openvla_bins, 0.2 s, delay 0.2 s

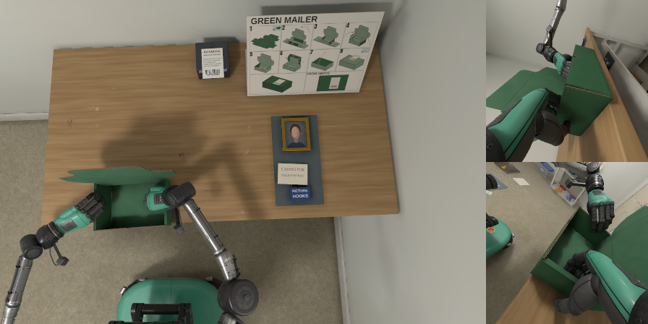R -270 148 1099, 4 17 98, -100 8 3, 58, tips 15 10 124, 22 82 125, 3 84 125, -12 83 121, -27 85 109. L -493 138 1072, 24 -56 79, -90 19 40, 10, tips 10 -42 119, 20 -66 125, 4 -68 125, -12 -70 123, -27 -65 109. Base. Camera 1928, 0 -18 -98

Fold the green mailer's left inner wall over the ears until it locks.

128 128 128 128 128 128 156 128 128 128 127 128 128 128 128 128 128 128 128 128 128 128 129 128 128 125 98 134 0 129 129 128 128 128 128 128 129 127 128 128 128 128 128 128 128 128 128
